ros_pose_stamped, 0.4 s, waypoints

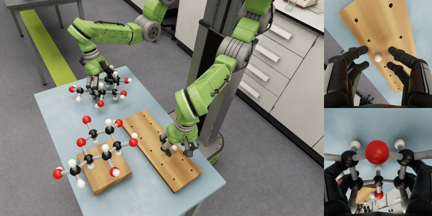R 478 -108 42, -12 31 -94, -93 -37 0, 92, tips 16 -58 146, 18 50 145, -18 51 145, -18 -51 145. L 434 297 59, -5 -9 -99, 87 -50 0, 38, tips 18 27 147, 18 -27 146, -18 -27 146, -18 27 146. Base. Camera 781 573 716, -47 -50 -73, -78 62 8
right_pose: {position: {x: 0.4784, y: -0.1081, z: 0.0421}, orientation: {x: -0.814, y: 0.556, z: 0.139, w: 0.093}}
right_gripper: {position: 0.0920}
right_thumb: {thumb_x: 0.0164, thumb_y: -0.0578, thumb_z: 0.1456}
right_index: {index_x: 0.0184, index_y: 0.0502, index_z: 0.1453}
right_middle: {middle_x: -0.0184, middle_y: 0.0511, middle_z: 0.1452}
right_ring: {ring_x: -0.0184, ring_y: -0.0506, ring_z: 0.1452}
left_pose: {position: {x: 0.4340, y: 0.2974, z: 0.0589}, orientation: {x: 0.865, y: 0.500, z: -0.044, w: 0.028}}
left_gripper: {position: 0.0385}
left_thumb: {thumb_x: 0.0183, thumb_y: 0.0272, thumb_z: 0.1467}
left_index: {index_x: 0.0184, index_y: -0.0272, index_z: 0.1463}
left_middle: {middle_x: -0.0184, middle_y: -0.0270, middle_z: 0.1465}
left_ring: {ring_x: -0.0184, ring_y: 0.0275, ring_z: 0.1463}
base: {forward: 0.0000, left: 0.0000, turn_left: 0.000}

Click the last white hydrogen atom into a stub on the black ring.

right_pose: {position: {x: 0.4783, y: -0.1077, z: 0.0417}, orientation: {x: -0.814, y: 0.556, z: 0.140, w: 0.094}}
right_gripper: {position: 0.0772}
right_thumb: {thumb_x: 0.0182, thumb_y: -0.0228, thumb_z: 0.1446}
right_index: {index_x: 0.0194, index_y: 0.0023, index_z: 0.1373}
right_middle: {middle_x: -0.0194, middle_y: 0.0032, middle_z: 0.1372}
right_ring: {ring_x: -0.0174, ring_y: -0.0027, ring_z: 0.1382}
left_pose: {position: {x: 0.4349, y: 0.2969, z: 0.0348}, orientation: {x: 0.866, y: 0.496, z: -0.046, w: 0.028}}
left_gripper: {position: 0.0078}
left_thumb: {thumb_x: 0.0183, thumb_y: 0.0126, thumb_z: 0.1467}
left_index: {index_x: 0.0184, index_y: -0.0134, index_z: 0.1464}
left_middle: {middle_x: -0.0184, middle_y: -0.0127, middle_z: 0.1465}
left_ring: {ring_x: -0.0184, ring_y: 0.0142, ring_z: 0.1463}
